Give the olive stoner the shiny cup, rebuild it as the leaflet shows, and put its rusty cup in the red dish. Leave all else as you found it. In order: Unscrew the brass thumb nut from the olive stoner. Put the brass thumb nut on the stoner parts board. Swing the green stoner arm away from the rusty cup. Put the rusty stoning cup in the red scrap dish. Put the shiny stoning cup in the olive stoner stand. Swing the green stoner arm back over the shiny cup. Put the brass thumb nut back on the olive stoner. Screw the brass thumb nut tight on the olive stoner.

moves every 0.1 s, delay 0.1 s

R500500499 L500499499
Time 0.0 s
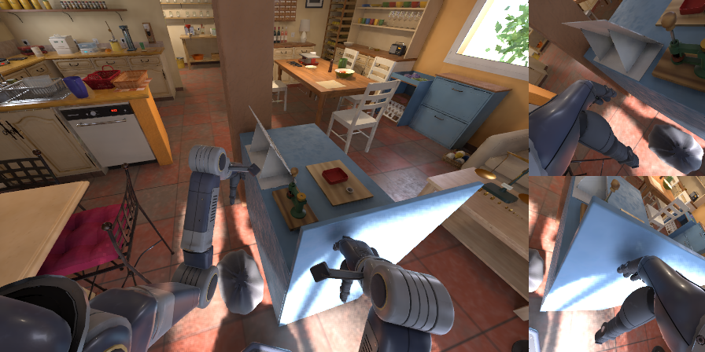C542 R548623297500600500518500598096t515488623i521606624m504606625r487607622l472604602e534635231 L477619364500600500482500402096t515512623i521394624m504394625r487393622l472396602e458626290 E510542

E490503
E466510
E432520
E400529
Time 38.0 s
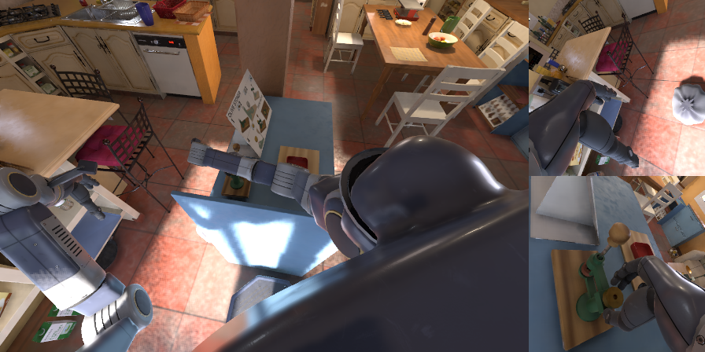C556 R467668371500600500575500566040t515519624i524574625m506575625r490540566l479539559e519612321 L387614308500600500558500418096t515512623i521394624m504394625r487393622l472396602e427622244 E464556

Re501491509
Re501490510
hold
hold
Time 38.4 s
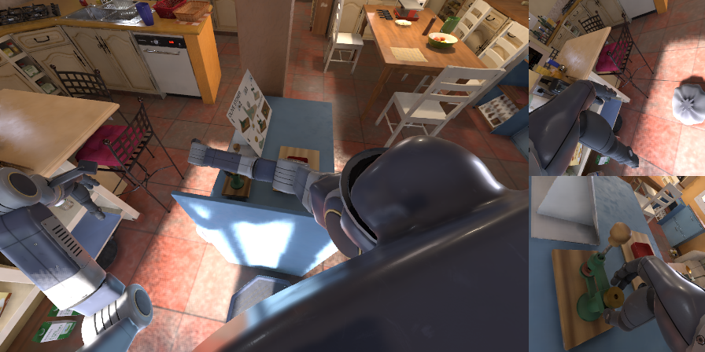C556 R467669371500600500575500566040t515519624i524574625m506575625r490540566l479539559e520609324 L387615308500600500558500418096t515512623i521394624m504394625r487393622l472396602e427622244 E464556

hold
Ri500499500m500499500
Rt500505500i500495500m500495500
hold
Ri500495500m500495500
R501499499500499500500t499500500i499500500m500499500
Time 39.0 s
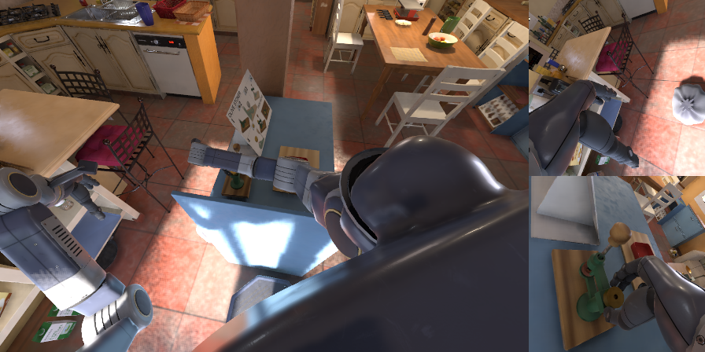C556 R467669371500600500575500566033t515523624i524570625m506571625r490540566l479539559e520609325 L387614308500600500558500418096t515512623i521394624m504394625r487393622l472396602e427622244 E464556

R501499499500495500500t501513497i499494499m500494498r500500499l500500499
R501499499500487500500t502526492i498488496m500488495r500500497l500500497
R501499499500470500500t503531489i498485495m499485494l501500497e529505502
R501499500500454500500t502528491i498487496m499487495r500500497
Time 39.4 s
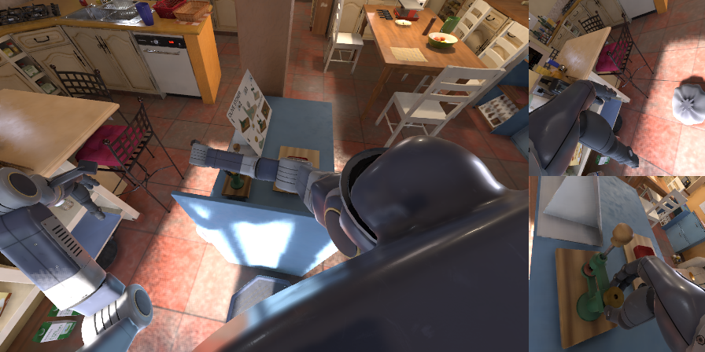C556 R467669371500600500568500573029t516525624i524568625m506569625r490540564l478539558e523610324 L387615308500600500558500418096t515512623i521394624m504394625r487393622l472396602e427622244 E464556

R502499500500447500500t501525492i499488497m500488496r500500497l501501498e553504499
R502499499500445500500t501526492l500501498
R501499499500445501500t500523493i499489497m500490496r500500497l500500498e550492501
R501499499500446501500t500520495i499490498m500491497l500500498
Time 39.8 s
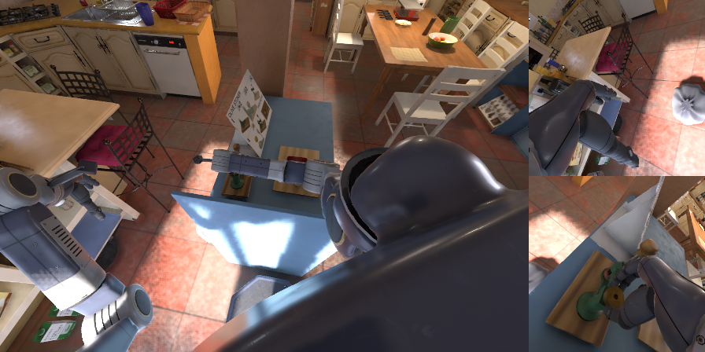C556 R467669371501600500500500600028t516525624i524568625m506568625r490540561l479540555e544612324 L387614308500600500558500418096t515512623i521394624m504394625r487393622l472396602e427622244 E464556

R501500499500450500500t500517495i499492498m500492497r500501497l500501498e534475512
R500500499499454500500t499515496i499492498l500501498
R501500499499460501500t499512497i499493498m500493498
R501500499500466501500r499501499l500501499
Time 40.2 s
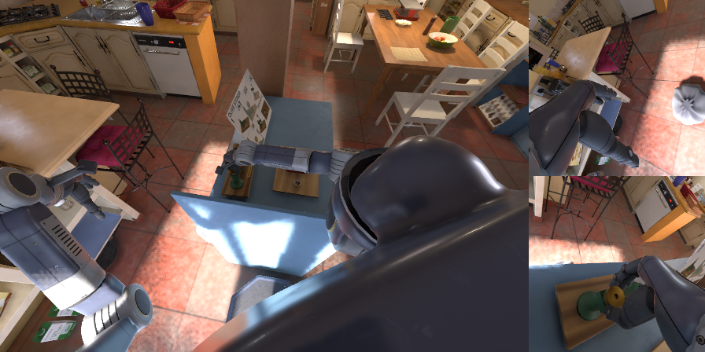C556 R467669371501600500431501572028t516525624i524568625m507569625r490541558l479541552e559602329 L387614308500600500558500418096t515512623i521394624m504394625r487393622l472396602e427622244 E464556

R501500500500471500500t500514497m499492498
R501500500499472500500t500515496i499492498m499491497r500501499
R501500500499471500500t500516496i499491498r500502499
R501500500500470500500
